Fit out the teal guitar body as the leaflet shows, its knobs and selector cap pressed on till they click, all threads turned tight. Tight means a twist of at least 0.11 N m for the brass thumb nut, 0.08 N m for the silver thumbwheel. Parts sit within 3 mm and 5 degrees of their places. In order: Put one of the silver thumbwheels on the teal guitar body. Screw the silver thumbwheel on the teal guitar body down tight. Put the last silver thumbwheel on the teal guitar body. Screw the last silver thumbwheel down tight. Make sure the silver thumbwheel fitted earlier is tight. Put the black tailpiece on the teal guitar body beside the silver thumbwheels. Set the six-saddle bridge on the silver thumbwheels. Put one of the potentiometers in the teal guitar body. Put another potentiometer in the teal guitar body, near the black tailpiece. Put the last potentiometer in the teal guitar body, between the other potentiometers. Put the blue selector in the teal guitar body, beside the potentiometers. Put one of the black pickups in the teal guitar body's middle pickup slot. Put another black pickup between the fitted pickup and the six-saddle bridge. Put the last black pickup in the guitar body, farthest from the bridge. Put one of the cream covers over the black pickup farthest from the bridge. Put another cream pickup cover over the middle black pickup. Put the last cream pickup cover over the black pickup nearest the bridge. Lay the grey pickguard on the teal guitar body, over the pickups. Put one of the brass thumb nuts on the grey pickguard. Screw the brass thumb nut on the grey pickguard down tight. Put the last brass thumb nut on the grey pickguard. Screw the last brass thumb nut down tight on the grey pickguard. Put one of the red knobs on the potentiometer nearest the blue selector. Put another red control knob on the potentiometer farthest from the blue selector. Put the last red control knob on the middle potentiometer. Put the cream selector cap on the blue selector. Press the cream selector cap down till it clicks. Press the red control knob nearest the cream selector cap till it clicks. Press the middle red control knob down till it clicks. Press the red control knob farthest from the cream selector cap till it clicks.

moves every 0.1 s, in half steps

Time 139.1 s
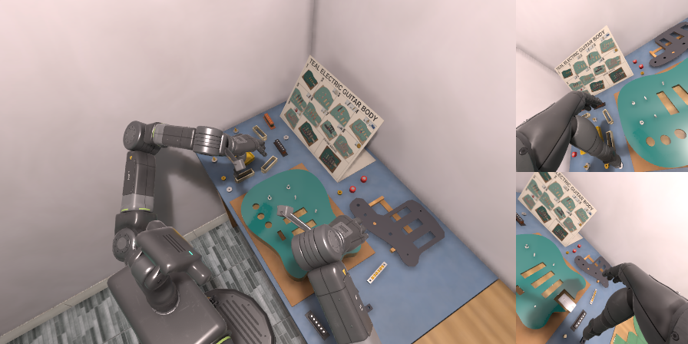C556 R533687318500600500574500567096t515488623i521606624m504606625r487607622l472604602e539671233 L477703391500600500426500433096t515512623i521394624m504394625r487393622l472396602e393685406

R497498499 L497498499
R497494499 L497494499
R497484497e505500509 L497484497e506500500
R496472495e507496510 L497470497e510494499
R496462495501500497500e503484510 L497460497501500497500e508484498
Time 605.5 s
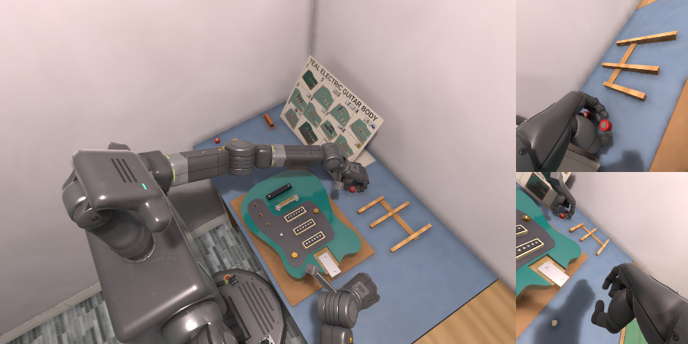C556 R547732297500600500581500558012t518528606i517566607m507544574r490540566l479539560e515698206 L568762397500600500400500500025t515473624i524433626m506433626r490460566l478461559e469694390

Lt500496500i500506500m500506500
Lt500496500i500506500m500506500
Lt500496500i500506500m500506500
Lt500499499i499502499m500501499
Lt500493498i499503499m500503498r500500499l501500499
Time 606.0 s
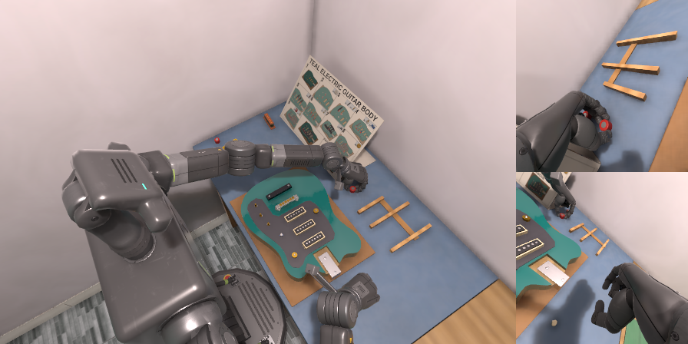C556 R547732297500600500581500558012t518528606i517566607m507544574r490540566l479539560e515698206 L568762397500600500400500500017t515471625i524440626m506439626r490460566l478461559e469694390

Lt501487496i499505498m500505497r500500497l501500497
L498496501t501485496i499506498m500506497
L498482501r500500497
L496466499i498507498m500507497r500500497l501500498
L491456497l501500498
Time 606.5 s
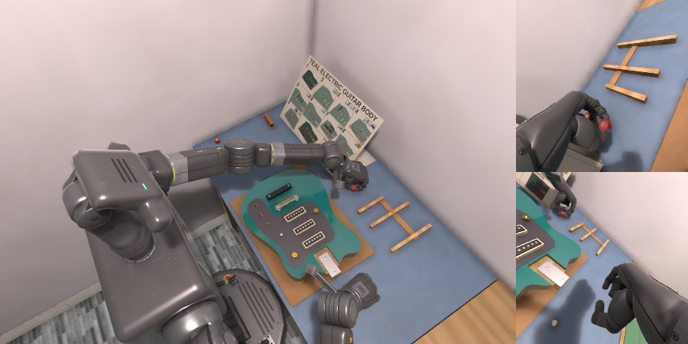C556 R547732297500600500581500558012t518528606i517566607m507544574r490540566l479539560e515698206 L569760397500600499400500500015t515469624i524440625m506439625r490460563l479461557e468693392

L486456494t501489497i499506498m500506498r500500497l500500498
L475466489t500491497i499505498m500505498r500500497l500500498
L470478486l500500498e469500535
L472476486r500499497l500499498
L475464487t501489497m499506498l500499498
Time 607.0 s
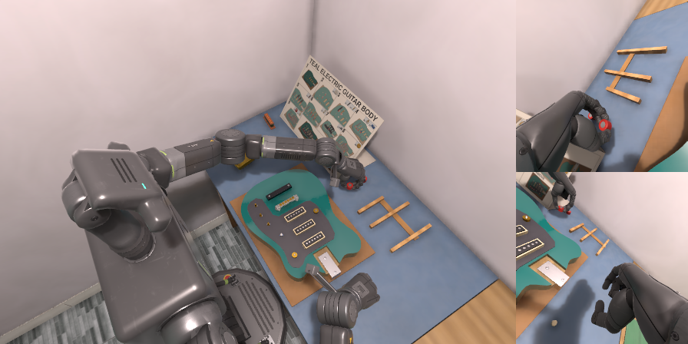C556 R547732298500600500581500558012t518528606i517566607m507544574r490540566l479539560e515698206 L563751394500600500400500500015t515470624i523440625m507439625r490460558l479460553e461693401

L458458480500504500500t501490498i500504499m499505498
L438458469500506500500r499499499l500499499
L416462460500510500500t501489498
L401466452498514501500t501488497i499506499m500506498r500498499l500499499
L391472449499518503500t501487496i499506498m500507497e428500544
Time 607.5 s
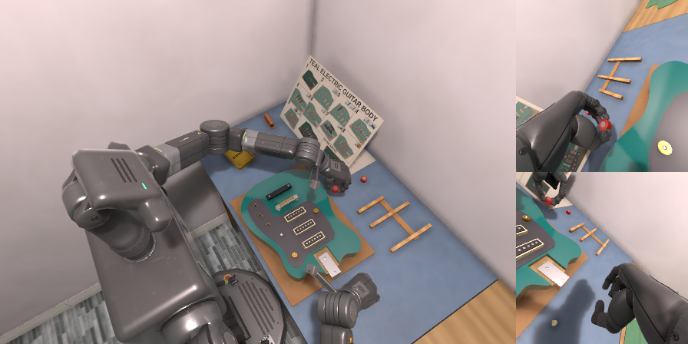C556 R547732298500600500581500558012t518528606i517566607m507544574r490540566l479539560e515698206 L545741385501600500400501507015t515469624i524440625m506439625r490458556l478459551e446694413

L388476445499520503500t501486496i498507498r500498499e429496541
L386484446499522503500e429496535
L384488447499524503500
L385490448501526502500
L387494448501528502500
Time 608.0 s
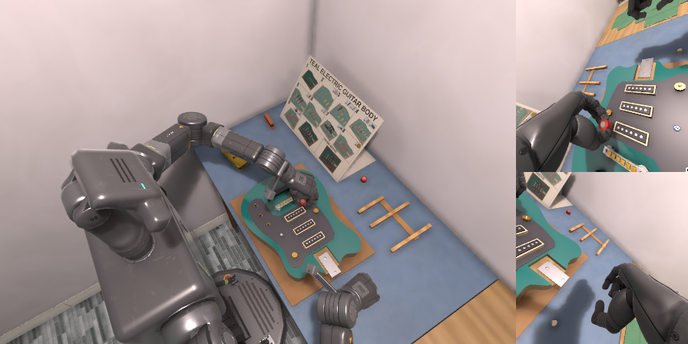C556 R547732298500600500581500558012t518528606i517566607m507544574r490540566l479539560e515698206 L518737373500600500403500524015t515469624i524440626m506439625r490457556l478458551e427693422

L392498450499528503500
L402502456499526503500
L417506463501522502500
L435510473501518502500
L459514482499514503500t501489497i499506498m500506498
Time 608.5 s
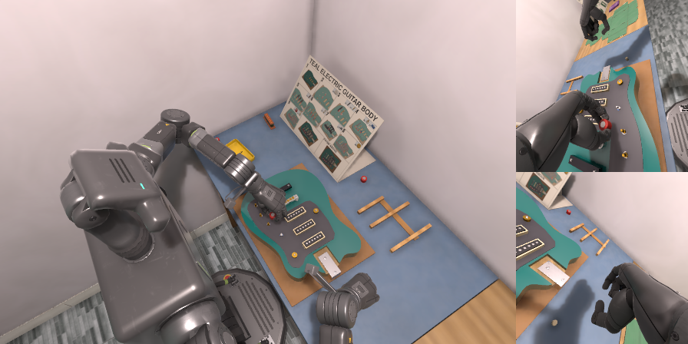C556 R547732297500600500581500558012t518528606i517566607m507544574r490540566l479539560e515698206 L491738360500600501411499547015t515469624i524440626m506439625r490457556l478458551e413692425

L478514490499508503500t501491497i500505498m500505498
L491508497
hold
hold
L500500500
hold
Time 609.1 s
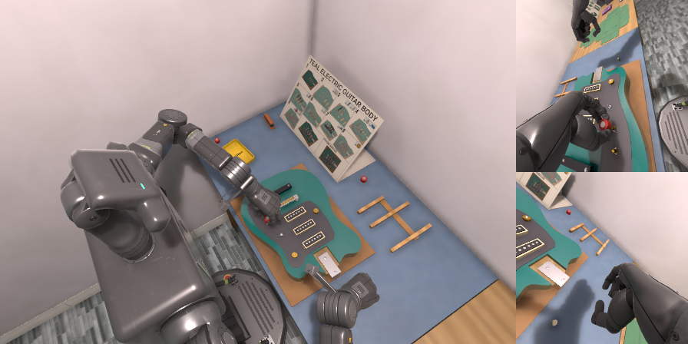C556 R547732297500600500581500558012t518528606i517566607m507544574r490540566l479539560e515698206 L488740359498600501413498550015t515470624i524440625m506439625r490457556l478458551e411693425

L500510500
L498518501499500498500
L498520501
L501516502
L501512502e503498501
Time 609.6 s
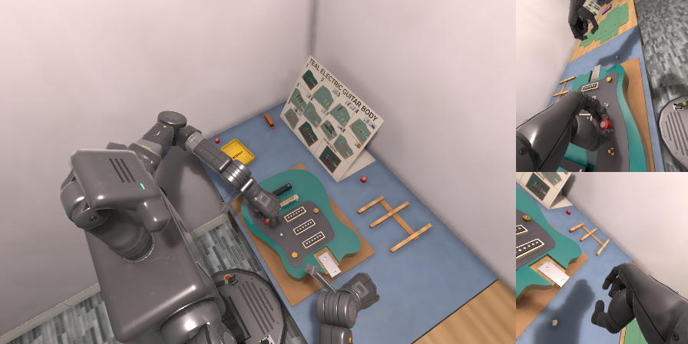C556 R547732298500600500581500558012t518528606i517566607m507544574r490540566l479539560e515698206 L488743359499600501413499550015t515470624i524440625m506439625r490457556l478458551e410694424

L500508500
L500506500
L498506501
L498506501
L498504501
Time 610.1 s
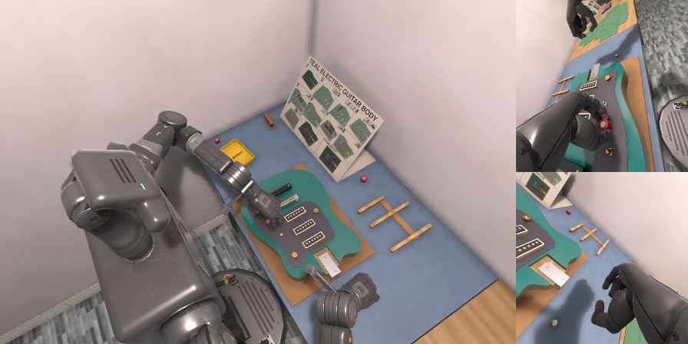C556 R547732297500600500581500558012t518528606i517566607m507544574r490540566l479539560e516698206 L488746359499600501413499550015t515470624i524440625m506439625r490457556l478458551e410694424

hold
hold
hold
hold
L500504500
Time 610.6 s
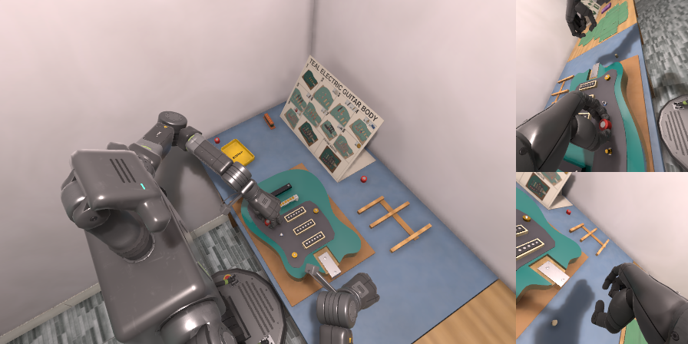C556 R547732297500600500581500558012t518528606i517566607m507544574r490540566l479539560e516698206 L488746359499600501413499550015t515470624i524440625m506439625r490457556l478458551e410694424

L500508500
L500508500t502490498
hold
hold
hold
Lt501493498i499503499m500504499
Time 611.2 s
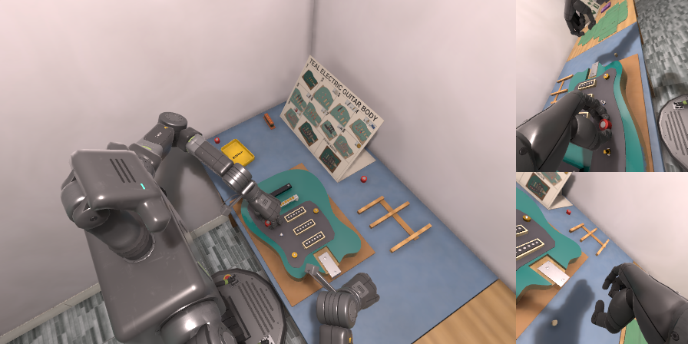C556 R547732298500600500581500558012t518528606i517566607m507544574r490540566l479539560e516698206 L488748359499600501413499550015t516470624i524440625m506439625r490457556l478458551e410695424

Lt500498500i500501500m500501500
Lt500501500i500499500m500499500
Lt500501500i500499500m500499500
Lt500502500i500498500m500498500
Lt500502500i500497500m500497500
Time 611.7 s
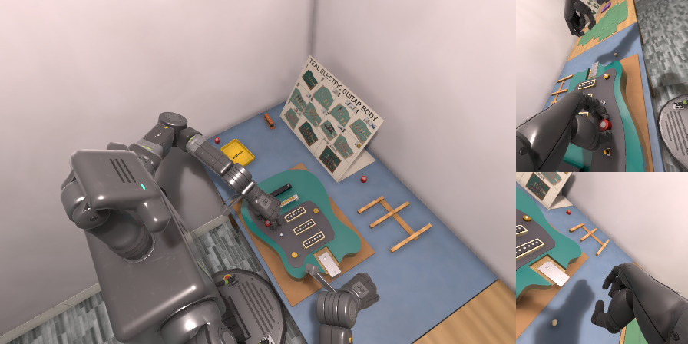C556 R547732298500600500581500558012t518528606i517566607m507544574r490540566l479539560e516698206 L488748359499600501413499550019t516472624i525438625m506437626r490457556l478458551e410695424

Lt500503500m500497500
Lt500501500i500496500m500497500r500501502l500501501
Lr500504503l501502505
Li499498500r500501505l500501504
Lr500501504l501502504
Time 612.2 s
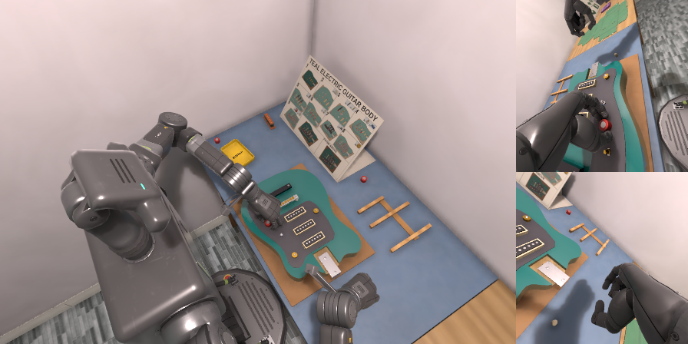C556 R547732297500600500581500558012t518528606i517566607m507544574r490540566l479539560e516698206 L488748359499600501413499550025t515473624i524434625m506434626r490459560l478460555e410695424

Lr500500506l500501505
L498498501r500501505
Lr500500504
L499496503r500500502
L501492502l501500501
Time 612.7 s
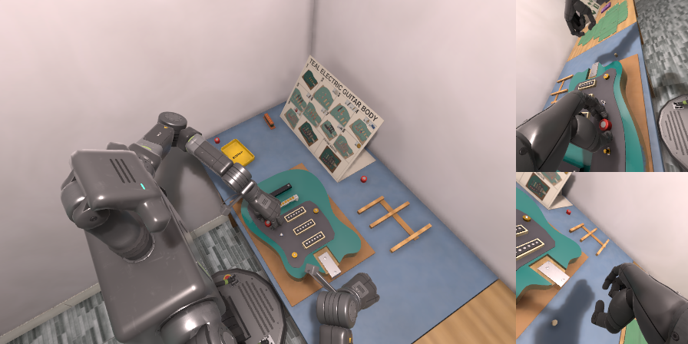C556 R547732297500600500581500558012t518528606i517566607m507544574r490540566l479539560e516698206 L488748359499600501413499550025t515473624i524434625m506434626r490460565l478461559e410695424

L500488500
L500482500
L497472503
L490456516
L484446530
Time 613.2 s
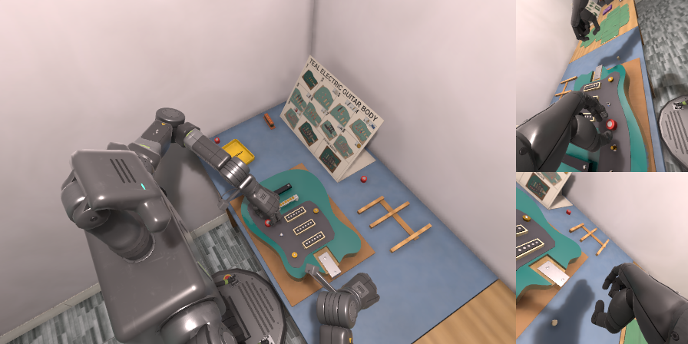C556 R547732297500600500581500558012t518528606i517566607m507544574r490540566l479539560e516698206 L487741360499600501413499550025t515473624i524434625m506434626r490460566l479461560e409692425

L471450555
L460464573
L458482574499500498500
L466496565
L477510545
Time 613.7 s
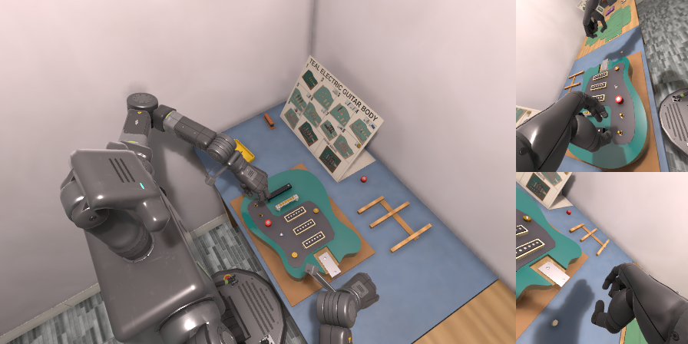C556 R547732298500600500581500558012t518528606i517566607m507544574r490540566l479539560e516698206 L479733377501600501413500550025t515473624i524434625m506434626r490460566l479461560e392677429

L487516525
L495512510
hold
hold
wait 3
L504500499498500501500
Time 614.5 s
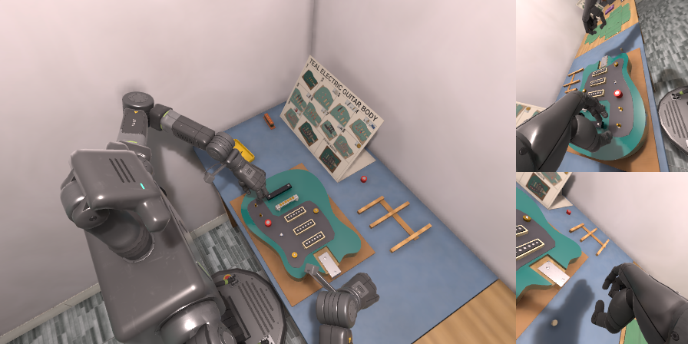C556 R547732298500600500581500558012t518528606i517566607m507544574r490540566l479539560e516698206 L477736380500600501413500550025t515473624i524434625m506434626r490460566l479461560e388676429

hold
hold
hold
hold
Le494518494
Le490532488
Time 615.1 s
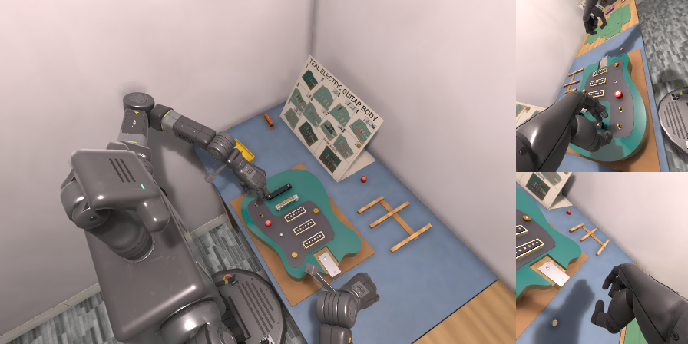C556 R547732298500600500581500558012t518528606i517566607m507544574r490540566l479539560e516698206 L477736380500600500413500550025t515473624i524434625m506434626r490460566l479461560e388677428

Le489538485
L499498498e491540484
Le490542482
Le491548478
Le492552473
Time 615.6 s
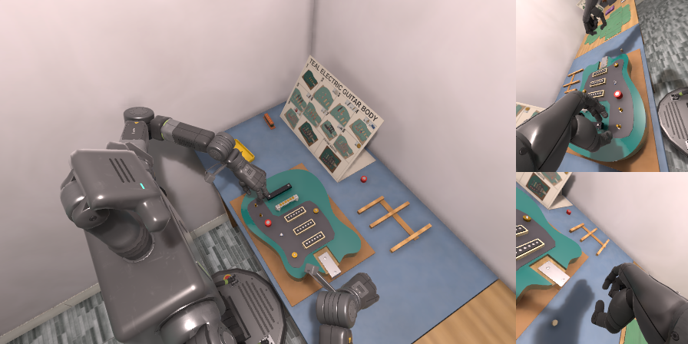C556 R547732298500600500581500558012t518528606i517566607m507544574r490540566l479539560e515698206 L477736380500600500413500550025t515473624i524434625m506434626r490460566l479461560e386688424

Le495556470
Le495560466
Le499564458
Le502568453
Le506570448
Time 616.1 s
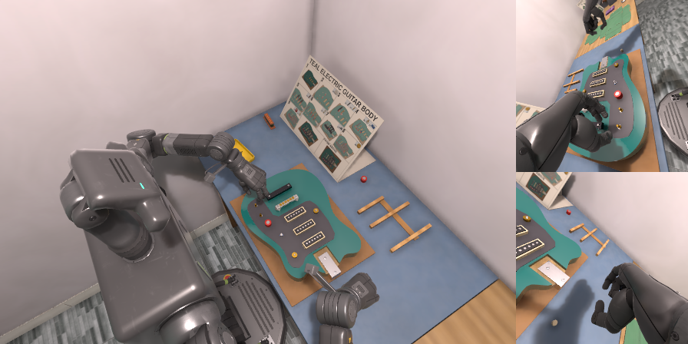C556 R547732298500600500581500558012t518528606i517566607m507544574r490540566l479539560e515698206 L477736380500600499413500550025t515473624i524434625m506434626r490460566l479461560e385705413

Le513570441
Le517570436
Le524566431
Le529564428
Le533554431
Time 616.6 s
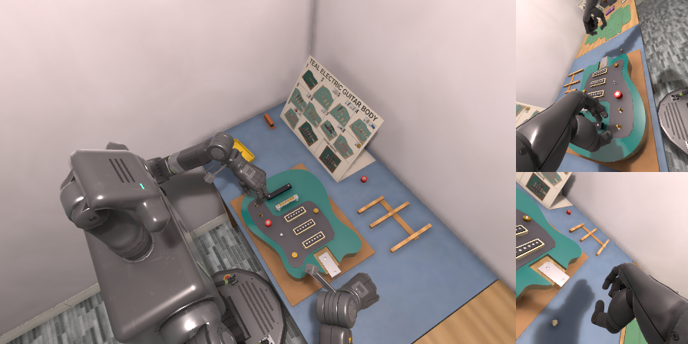C556 R547732297500600500581500558012t518528606i517566607m507544574r490540566l479539560e515698206 L477736380500600499413500550025t515473624i524434625m506434626r490460566l479461560e389723396

hold
Le508508487
hold
hold
L501500502
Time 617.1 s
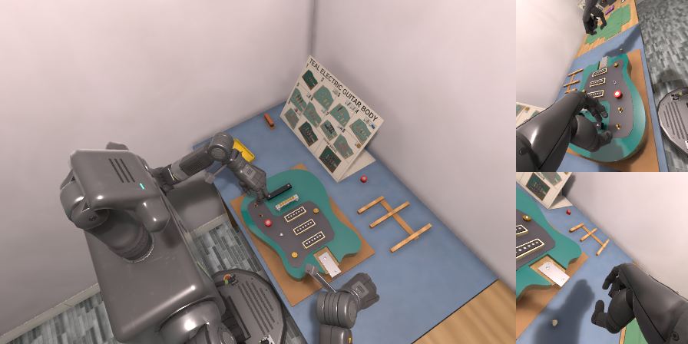C556 R547732297500600500581500558012t518528606i517566607m507544574r490540566l479539560e515698206 L477736380500600500413500550025t515473624i524434625m506434626r490460566l479461560e392727390

L499496504t500504500i500496500m500496500
L495486512502496499500i500495500m500495500
L487478525502492499500
L475482546502484499500
L465488568503476497500e456488499
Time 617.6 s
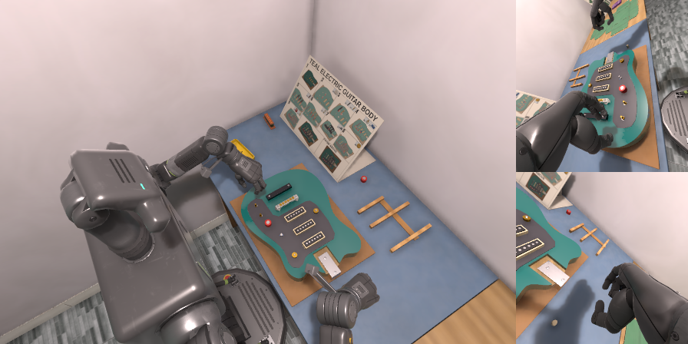C556 R547732297500600500581500558012t518528606i517566607m507544574r490540566l479539560e515698206 L473732387501600501409500542033t515477625i524429625m506429626r490460566l479461560e389725392

L454494586505468496500e444488490
L447498599508464498500e441486487
L442502609510462499500e445486484
L443504612510460499500e456490480
L443508612508458499500e467492481
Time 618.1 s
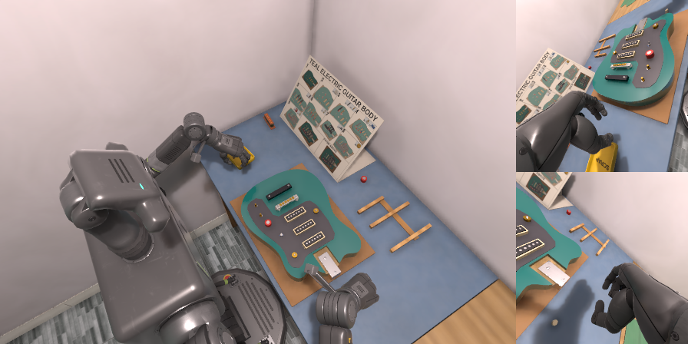C556 R547732297500600500581500558012t518528606i517566607m507544574r490540566l479539560e515698206 L459732415502600509400501508033t515477625i524429625m506429626r490460566l479461560e375722388

L443512612509458501500e474494485
L443516612509460501500e484496488
L445518610509460501500e491498492
L445520610509460503500e497500497
L447528609509460503500
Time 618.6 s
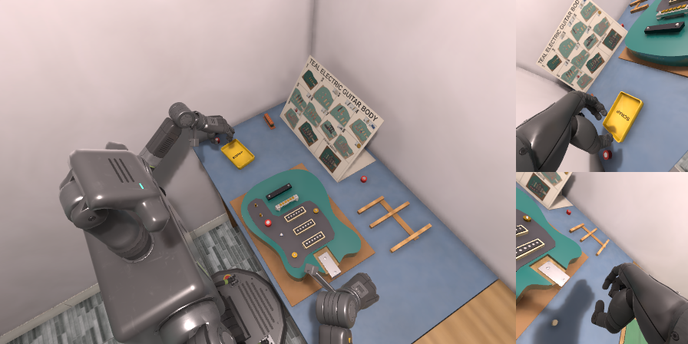C556 R547732297500600500581500558012t518528606i517566607m507544574r490540566l479539560e515698206 L445736443497599515403501474034t515477625i524429625m506429626r490460566l479461560e371721386

L452534601508464504500
L458542587508468504500
L470548564505476503500
L483550539504486501500
L493542519503494501500
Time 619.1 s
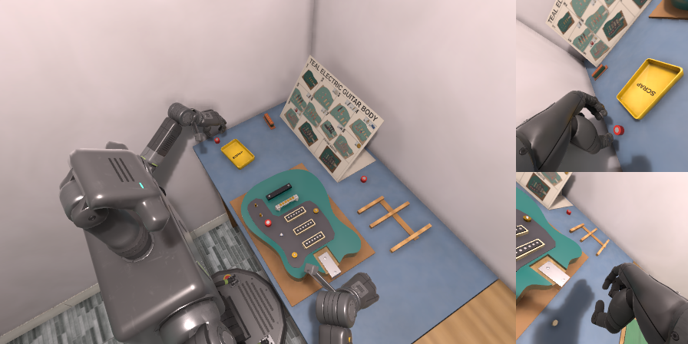C556 R547732298500600500581500558012t518528606i517566607m507544574r490540566l479539560e515698206 L434748463491598518413501451034t515477625i524429625m506429626r490460566l479461560e373722386

L499528504
L502512499
hold
hold
L501512502
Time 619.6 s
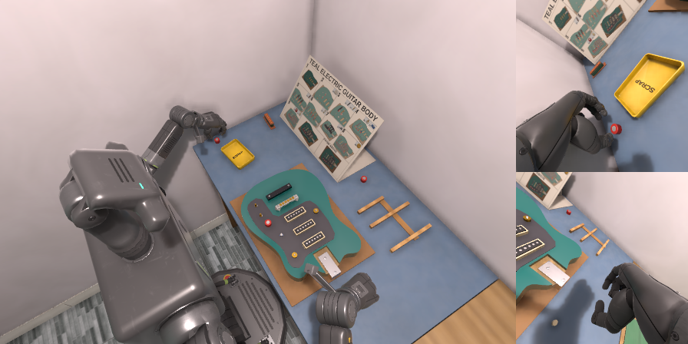C556 R547732298500600500581500558012t518528606i517566607m507544574r490540566l479539560e515698206 L434752464490598518413500451034t515477625i524429625m506429626r490460566l479461560e373723385

L499524504500498500500
L499530504
L499530503
L499528503501500502500
L499526503
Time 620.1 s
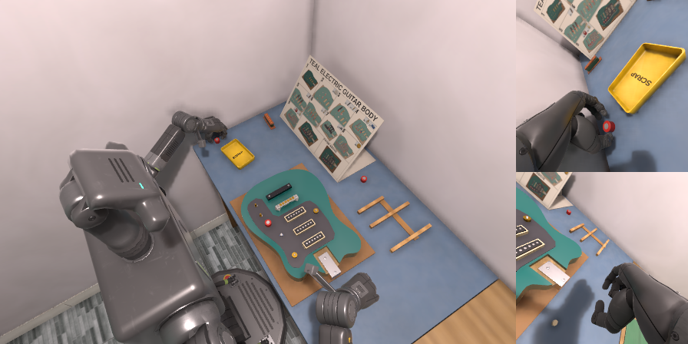C556 R547732298500600500581500558012t518528606i517566607m507544574r490540566l479539560e515698206 L433760465489598518414500450034t515477625i524429625m506429626r490460566l479461560e374724383

L499518503
L501510502
L501504502
hold
L500500500
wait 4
L503502501
hold
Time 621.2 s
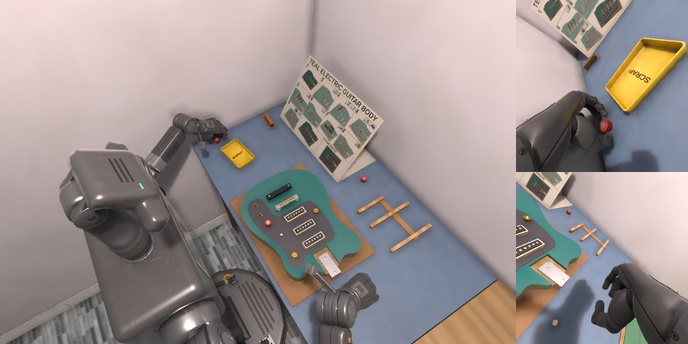C556 R547732297500600500581500558012t518528606i517566607m507544574r490540566l479539560e515698206 L433762465490598518414500450033t515477625i524429625m506429626r490460566l479461560e374724383

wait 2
Lt500494500i500504501m500506500
Li500504500
Lt500494500i500505500m500506500
Lt500495500i500507500m500506500
Lt500496500i500506500m500506500
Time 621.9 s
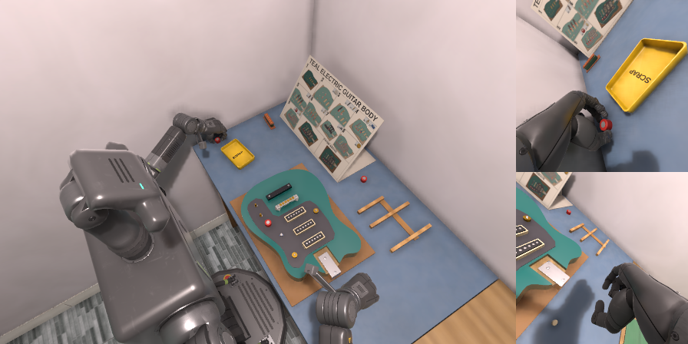C556 R547732297500600500581500558012t518528606i517566607m507544574r490540566l479539560e515698206 L433762465490598519414500450021t516471625i524433626m506436626r490460566l479461560e374724383

Lt499496500i500506500m500506500
Lt499501499i500508499m500501499
hold
Lt500496499i500502499m500503499
Lt501488498i499502499m500506499r500500499l500499499
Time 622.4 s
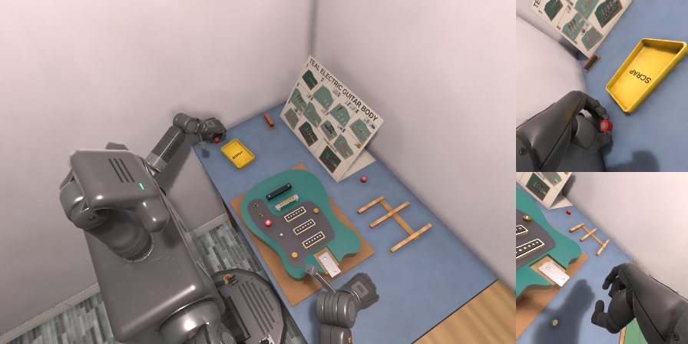C556 R547732297500600500581500558012t518528606i517566607m507544574r490540566l479539560e515698206 L433762465490598519414500450018t515472624i524440626m506438625r490460566l479461560e374724383

Lt502483496i499504498m500508497r500500497l500500497
Lt502482495i499506498m500509496l501500497
L500492500i499507498r500500497l501500497
L500476500t501485496r500500497l501499497
L504454492500504500500m499509496
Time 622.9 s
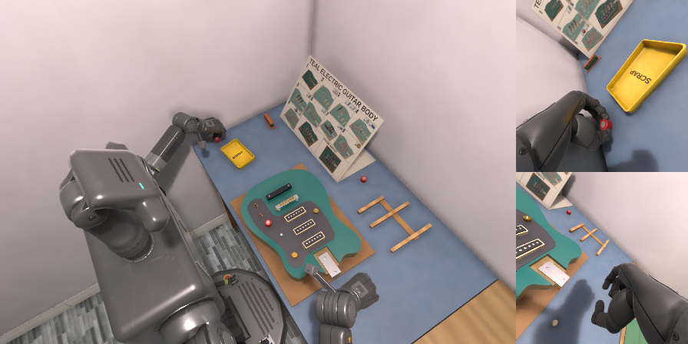C556 R547732298500600500581500558012t518528606i517566607m507544574r490540566l479539560e515698206 L433760465489598518414500450014t515469624i524439625m507439626r490460562l479461556e374724383

L510440480500510500500r500500497l500500498e492492509
L521434460500520500500r500500497l500500498
L534438437500532500500
L544448415501544502500
L549460403499550503500r500499498l500499498
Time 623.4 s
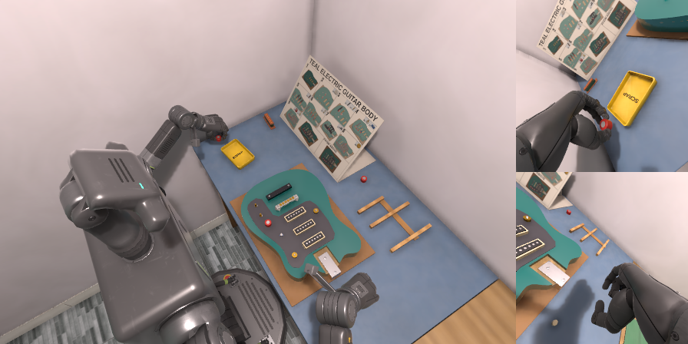C556 R547732298500600500581500558012t518528606i517566607m507544574r490540566l479539560e515698206 L440745452493598521404500471014t515469624i524439625m506439626r491460558l479460553e369721384

L551468398498554501500
L553478397498554501500e493494504
L555484394498556501500r499499499l500499499e501496508
L555486394498556501500e505496515
L555488394498556501500
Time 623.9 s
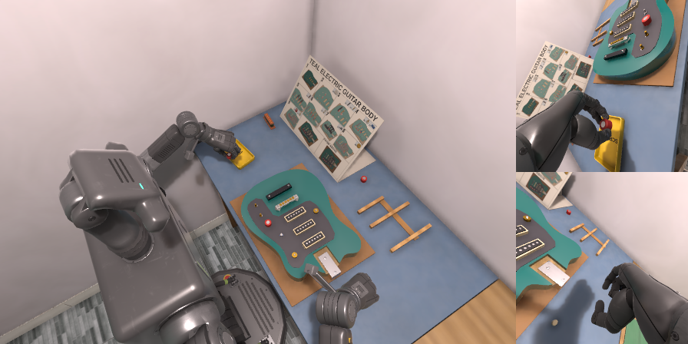C556 R547732297500600500581500558012t518528606i517566607m507544574r490540566l479539560e515698206 L452739427502598522401499516014t515469624i524439625m506439626r490459556l478459551e367719386

L555492394498554501500r500498499
L555494394498554501500
L557496396497556499500e545506530
L556498398497556499500e557512526
L553500401498552501500e564516524
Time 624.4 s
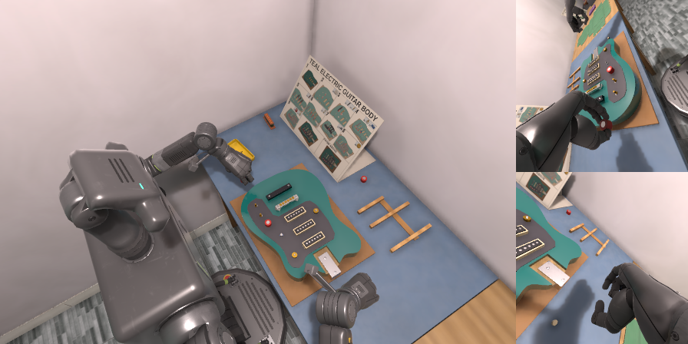C556 R547732297500600500581500558012t518528606i517566607m507544574r490540566l479539560e515698206 L467737398512598518422498562014t515469624i524439625m506439626r490457556l478458551e377719394

L544504415500544500500e562516518
L538506429500538500500e556516510
L528508449497528499500
L517510467497518499500
L507510483
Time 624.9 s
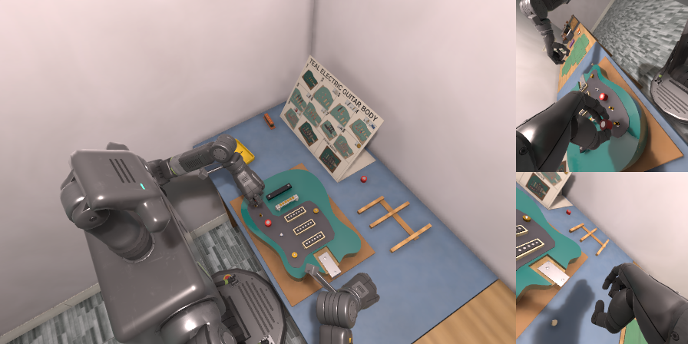C556 R547732297500600500581500558012t518528606i517566607m507544574r490540566l479539560e516698206 L477739378517598513449498586014t515469624i524439625m506439626r490457556l478458551e389722396

L503504495500502500500
hold
hold
hold
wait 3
L499506503m500510496
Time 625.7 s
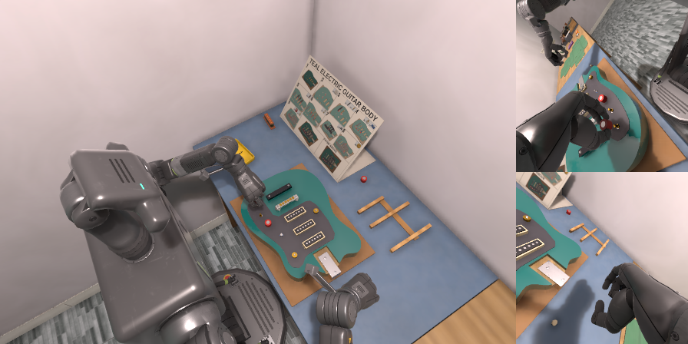C556 R547732297500600500581500558012t518528606i517566607m507544574r490540566l479539560e515698206 L477740378517598512449498586014t515469624i524439625m506439626r490457556l478458551e390723396

L499514503497500499500
L501518502
L500516500
L500512500
L500508500
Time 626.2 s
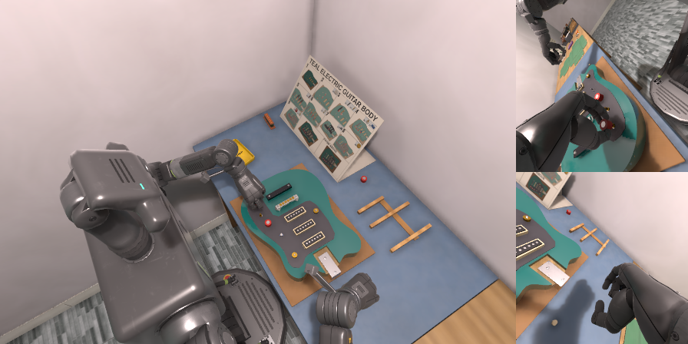C556 R547732297500600500581500558012t518528606i517566607m507544574r490540566l479539560e515698206 L477744378518598511449499586014t515469625i524439625m506440626r490457556l478458551e388723395

L500506500
L501506502
L501504502
L500504500
hold
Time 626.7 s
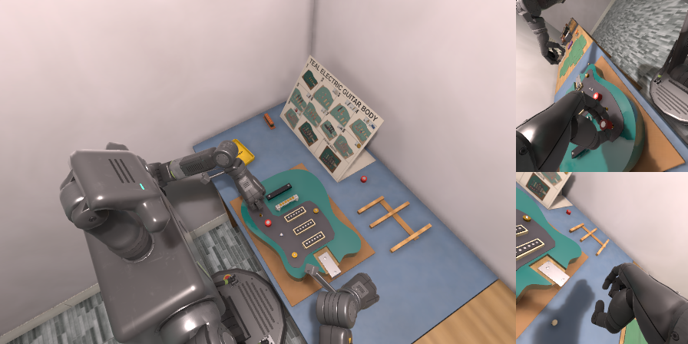C556 R547732297500600500581500558012t518528606i517566607m507544574r490540566l479539560e515698206 L477746377518598511449499586014t515469625i524439625m506440626r490457556l478458551e387723394

L501502502
hold
hold
L501504502
L501508502
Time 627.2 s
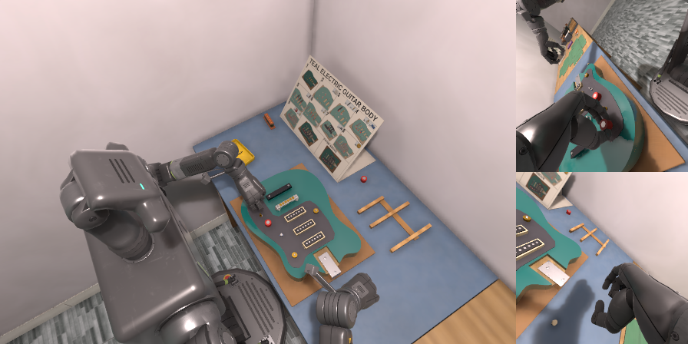C556 R547732297500600500581500558012t518528606i517566607m507544574r490540566l479539560e515698206 L477747378518598511449499586014t516469625i524439625m506440626r490457556l478458551e387723394

L501508502
hold
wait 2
Lt500492498i499503499m500505498
Lt499500500i500501500m500501500
Lt500501500i500499500m500499500
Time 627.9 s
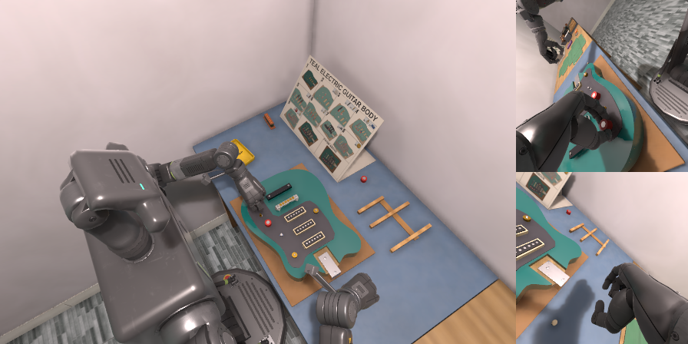C556 R547732297500600500581500558012t518528606i517566607m507544574r490540566l479539560e515698206 L477747378518598511449499586016t516470625i524438626m507439626r490457556l478458551e387724394

Lt500501500i500498500m500499500
Lt500502500i500498500m500498500
Lt500502500i500497500m500498500
Lt500504500i500496500m500494499r500502504l500501503
Lt500502500m500496499
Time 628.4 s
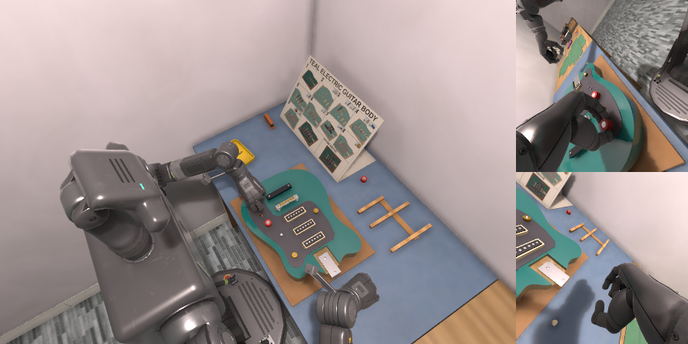C556 R547732297500600500581500558012t518528606i517566607m507544574r490540566l479539560e515698206 L477747378518598512449499586023t515473625i524435626m507436626r490457556l478459551e387723394

Lr500502507l501502506
Lt500499500r500500504l500501504
L500498500i499500500r500500504l500500502
Lr500500502l500500502
Lr500500502
L500498500r500500502
